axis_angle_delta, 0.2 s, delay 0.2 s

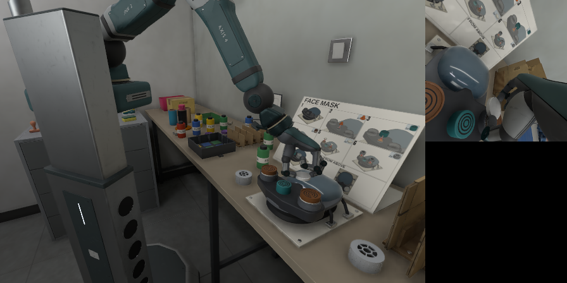R 33 -631 130, -33 -14 -93, 40 -92 0, 20, tips 16 22 107, 17 70 108, 6 44 66. Base. Camera -492 -613 420, 85 38 -36, 40 -92 -3

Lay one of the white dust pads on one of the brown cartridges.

position: -3.5 -1.9 0.1; rotation: -0.10 0.04 -0.99 2.8; gripper: 0.5; thumb: 0.0 0.2 -0.1; index: 0.1 -0.5 -0.2; middle: 0.0 0.0 -0.1
base: 0.0 0.0 0.0
